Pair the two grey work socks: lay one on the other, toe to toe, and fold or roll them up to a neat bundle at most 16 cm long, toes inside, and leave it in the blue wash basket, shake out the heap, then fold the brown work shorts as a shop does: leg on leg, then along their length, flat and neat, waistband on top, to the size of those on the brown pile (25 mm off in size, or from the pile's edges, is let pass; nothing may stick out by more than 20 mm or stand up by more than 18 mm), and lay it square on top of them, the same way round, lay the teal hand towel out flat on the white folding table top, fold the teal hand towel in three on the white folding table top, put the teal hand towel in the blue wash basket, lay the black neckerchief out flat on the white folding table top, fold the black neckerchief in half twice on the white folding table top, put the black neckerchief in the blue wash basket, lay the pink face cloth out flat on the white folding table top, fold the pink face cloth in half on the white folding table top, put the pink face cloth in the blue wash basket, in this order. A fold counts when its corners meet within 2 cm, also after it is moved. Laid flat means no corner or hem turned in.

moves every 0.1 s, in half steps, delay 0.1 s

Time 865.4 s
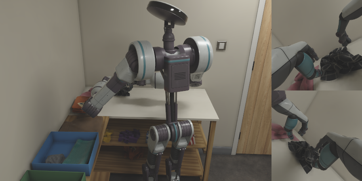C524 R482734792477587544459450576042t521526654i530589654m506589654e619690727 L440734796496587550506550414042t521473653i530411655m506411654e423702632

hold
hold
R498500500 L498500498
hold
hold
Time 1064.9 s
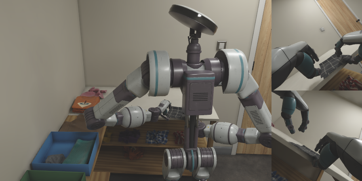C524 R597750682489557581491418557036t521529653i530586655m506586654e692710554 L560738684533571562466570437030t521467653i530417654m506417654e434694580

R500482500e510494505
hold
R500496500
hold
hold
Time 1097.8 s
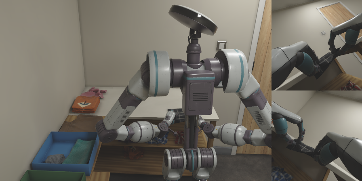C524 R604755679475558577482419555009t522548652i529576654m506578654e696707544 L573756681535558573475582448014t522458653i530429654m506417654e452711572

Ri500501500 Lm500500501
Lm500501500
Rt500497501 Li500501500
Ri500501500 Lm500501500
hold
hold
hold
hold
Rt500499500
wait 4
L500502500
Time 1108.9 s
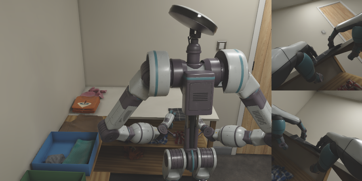C524 R606761680474557578482418554076t521510654i530606655m506606654e696707548 L572762685536557574475582449076t521490653i530394654m506394654e454712575

Rm500499501 L500498500t500496500i500505500m500501500
L500496502t500492500i500509500m499500500
L498492502t500490500i500511500m500499500
Rm500498500 L498486500t500489500i500512500
L499484494t500501500i499502500m500501500
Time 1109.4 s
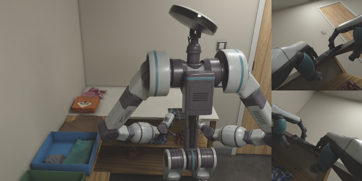C524 R606761680474557578482418554076t521510654i530606655m506606655e697707548 L572760685536557574475582449060t521479653i530404655m506394654e453712574

L499484490t501493499i499505499m500506499
L497486484t500501500i500502500m500502500
L496486478t500497500i500505500m500503500
L494490473t500498500m500505500
L494490473t500497500m500509500
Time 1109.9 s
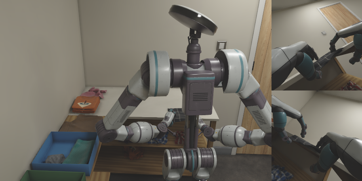C524 R606761680474557578482418554076t521510654i530606655m506606655e697707548 L571757680536557574475582448052t521477653i530410654m506399654e450711571

L496488480502500500500t500497500i500501500m500511500
L497486486t500493499i500506499m500501500
L499484492t500502500i500500501m500500501
Rm500498499 L498482498t500500501i500499500m500502500
L498480502502500498500t500497500i500502500m500502500
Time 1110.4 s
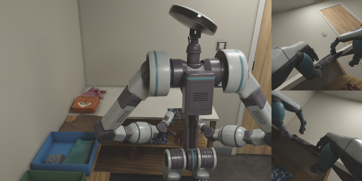C524 R606761680474557578482418554076t521510654i530606655m506606655e697707548 L570752676536557574475582449045t521474653i530411655m506406655e448709569

L498480502t501483497i500511498m500505499
L500484502t500501500i500499500m500503500
L500488504
Rm500498500
L500498502
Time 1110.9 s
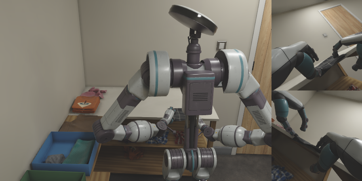C524 R606761680474557578482418554075t521510654i530606655m506606654e697707548 L570749677536556575476583450041t521473653i530412654m506411654e447709569

Lt500501500
hold
Rm500498501
L500500498502500500500
L500500496
L501498492
L501496492
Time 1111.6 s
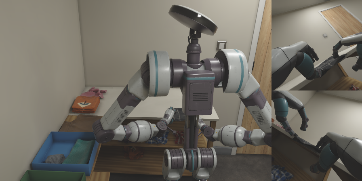C524 R606761680474557578482418554076t521510654i530606655m506606655e697707548 L570748676536555575476584451042t521473653i530411654m506411654e447709568

L501494494
L500492498502500498500
L500490502
L501488506
Rm500498500 L501490510
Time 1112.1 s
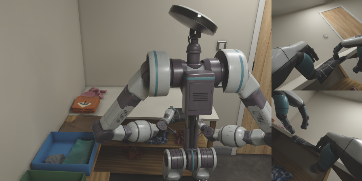C524 R606761680474557578482418554076t521510654i530606655m506606655e697707548 L570746676537554576477584452042t521473653i530411654m506411654e447709568

Rm500498499 L503494512
L501502514e501498514
L501504514
L501508512
L501510508
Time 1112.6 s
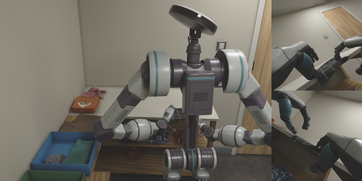C524 R606761680474557578482418554075t521510654i530606655m506606654e696707548 L570746679537554576477584452042t521473653i530411654m506411654e447709570

L500510504
L500510502
Ri499498499 L500512502
L500514502
L500512502
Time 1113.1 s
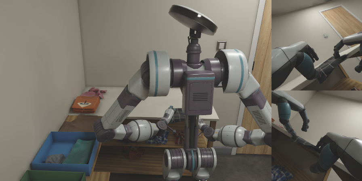C524 R605762680474557578482418554076t521510654i529606654m506606654e696707548 L570749680537554576477584452042t521473653i530411654m506411654e448709571

Rm500498500 L502510500
Ri500498501
Rm500498501
hold
hold
L500502502t500503500i500497500m500497500
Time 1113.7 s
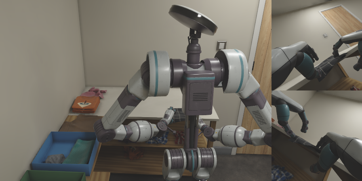C524 R606761680474557578482418554076t521510654i529606655m506606655e697707548 L570750680537554576477584452042t521473653i530411654m506411654e449710571

Ri501497500 L500506502t500504500i500496500m500496500
L500508500
L500510500i500498500
Ri500498500 L500512500
Rm501498499 L500514502498500502500
L500512502
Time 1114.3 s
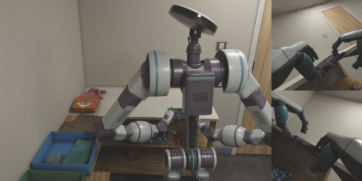C524 R606761680474557578482418554075t521510654i530606655m506606655e696707548 L570753680537554576476584451050t521477653i530407654m506407654e449710571

L500510502
Rm500498500 L502512502
L501512506
L501510510
Rm499498500 L499508512
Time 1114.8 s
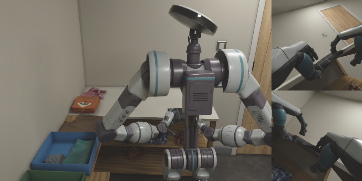C524 R606761680474557578482418554076t521510654i530606655m506606654e696707548 L571755681536555575476584451050t521477653i530407654m506407654e451711572

L501506512
L501504512
L501502512
L501502512
L501502510
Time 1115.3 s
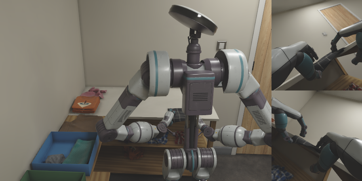C524 R606761680474557578482418554076t521510654i530606655m506606654e696707548 L571756684536555575476584451050t521477653i530407654m506407654e452711574

L501500510
L501500508
L501500506
L500500504
hold
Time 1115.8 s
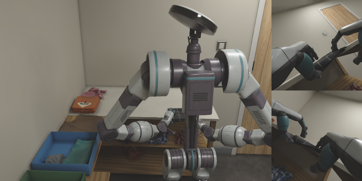C524 R606761680474557578482418554076t521510654i530606655m506606654e696707548 L571757686536555575476584451050t521477653i530407654m506407654e452711575

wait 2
Rm501498501
L502500502
L504500502
L506498505500502498500
Rm500498500 L506498505
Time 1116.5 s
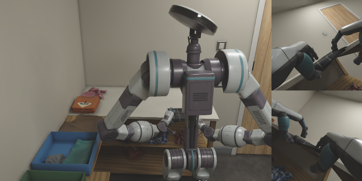C524 R606761680474557578482418554076t521510654i530606655m506606655e697707548 L571756686537555575476584451050t521477653i530407654m506407654e453711575

L504496504
Ri499498500m499497499 L504496500
L500494500
L500494498
L498492496
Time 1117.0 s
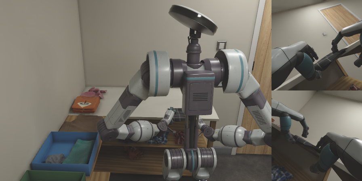C524 R605761680474557578482418554076t521510654i529606655m505606654e696707548 L572755687537554575476584451050t521477653i530407654m506407654e453711575

L501492494
L500492496
Ri501498501 L500492496
L500492496
L500494496
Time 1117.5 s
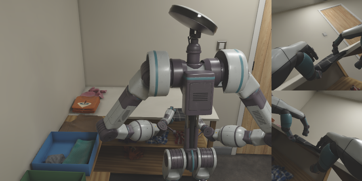C524 R606761680474557578482418554076t521510654i530606655m505606654e697707548 L572753685537554575476584451050t521477653i530407654m506407654e452711574

Ri500497500m501498500 L500492496
L498492496
L498492496502500500500
L498494496
Ri500497499m500498500 L500494496502500498500
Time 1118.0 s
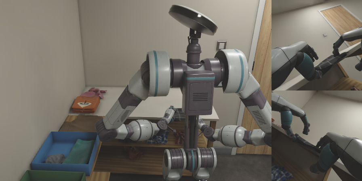C524 R606761680474557578482418554076t521510654i530606655m506606654e697707548 L572751684537554576476584452050t521477653i530407654m506407654e451711573

L500496498
L500498500
L498498500
hold
hold
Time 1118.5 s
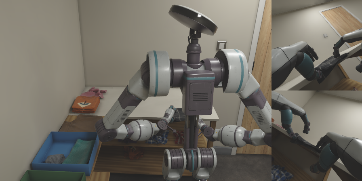C524 R606761680474557578482418554075t521510654i530606654m505606654e696707548 L572750684538553576477585452050t521477653i530407654m506407654e451710573

Rm499498500
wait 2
Rm500498500 L500502498t500496500i500503500m500503500
Ri500498501 L500504498502500500500t500494500i500505500m500505500
L498506496m500505500
L498506498502498498500t500496500i500505500m500505500
L498506496t500496500i500504500m500505500
L500506496502500498500i500505500m500505500
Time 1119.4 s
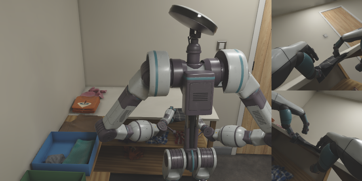C524 R606761680474557578482418554076t521510654i530606655m506606654e697707548 L571751683538552577478586453038t521471653i530413654m506413654e451711573

L498504498t500496500i500505500m500505500
L498506498502500500500t500496500i500505500m500505500
Ri499497500 L498506496502500500500t500496500i500505500m500505500
L498506496502500498500t500496500i500505500m500505500
Rm501498500 L498504498502500498500t500496500i500505500m500505500
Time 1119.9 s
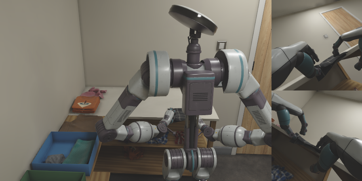C524 R606761680474557578482418554076t521510654i530606655m505606654e697707548 L571752682538550578478587455024t522466653i530421655m506421654e451711572

L498504498t500495500i500505500m500505500
Ri500497500 L498506498502500500500t500495500i500505500m500505500
Ri500497499 L498506496t500495500i500505500m500505500
L498506496502500498500t500495500i500505500m500505500
Rm500498500 L498506498502500498500t500495500i500505500m500505500
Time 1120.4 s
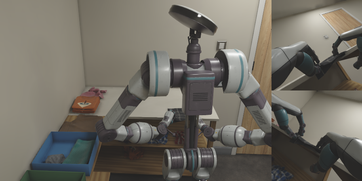C524 R606761680474557578482418554075t521510654i529606654m506606654e696707548 L571753681538549579479587456009t522458653i530429655m506429655e451711572

Ri500498500 L500506498t500495500i500505500m500505500
L500504498502500500500t500495500i500506500m500505500
Lt499495500i500506500m500506500
Lt499494499i500507499m500506499
Rm499498500 Lt500495499i500504499m500503499
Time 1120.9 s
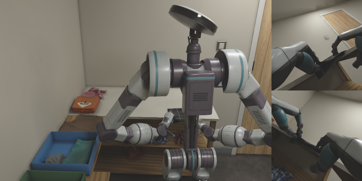C524 R606761680474557578482418554076t521510654i529606654m506606654e696707548 L570754681539547579479588458000t522455655i530435656m506435656e451711572

Ri501498501 L500502500t501482494i499512495m500507496
Lt503470489i499519492m501511494
Lt504461483i499524489m501514492
Ri500497500 Li497522490
Li495520490m501510495
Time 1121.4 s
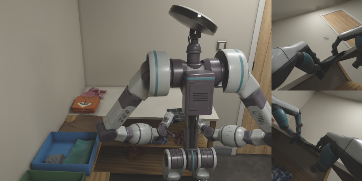C524 R606762680474557578482418554076t521510654i530606655m505606655e696707548 L570754680539547579479588458000t520453654i532439654m505439653e451711572

Lt506464484
hold
Li498523489
Rm501498500
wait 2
L500500500
Ri499497500 L500498498
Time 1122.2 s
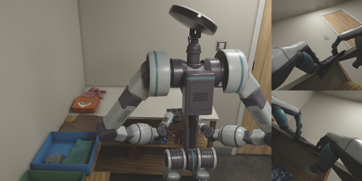C524 R606761680474557578482418554076t521510654i530606655m506606655e696707548 L570754680539547579479588458000t520452654i530437655m505439654e451711572

Rm500497499 L498496496
L498496496
L499496494
L499494492
Ri500497499 L499496492
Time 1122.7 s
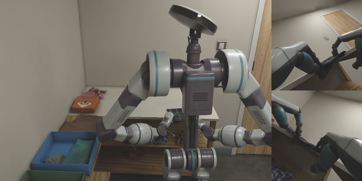C524 R605761680474557578482418554075t521510654i530606655m506605654e696707548 L570753679539547579479588458000t520452654i530437655m505439654e450710571

Rm500498500 L499496492
L499498490
L497498490
Rm499498501 L499500490
Ri499498501 L499500492
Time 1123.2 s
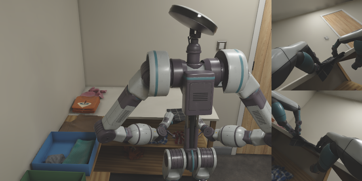C524 R605761680474557578482418554075t521510654i530605654m506606654e696707548 L570752676539547579479588458000t520452654i530437655m505439654e449710570

L499500494
Rm500498500 L498500496
hold
Ri500498500
hold
